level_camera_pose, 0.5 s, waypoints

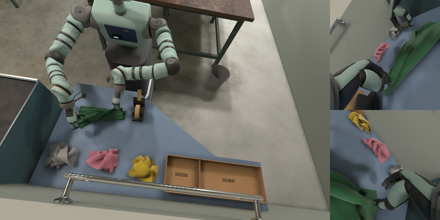R -387 822 297, 0 100 2, 12 2 -99, 37, tips 13 15 104, 18 64 105, 3 64 105. L -189 830 405, 3 98 -17, 11 17 98, 0, tips 13 -37 103, 17 -48 105, 3 -43 104. Base. Camera 875, 10 90 43, 99 -11 0
R403706324500600502512502401037t500500500i500500500m500500500 L453708351503598483511517598000t500500500i500500500m500500500 B500500500

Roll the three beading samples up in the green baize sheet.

R402713327500600500529500404036m500499500 Lt501493497i500508497m500501500
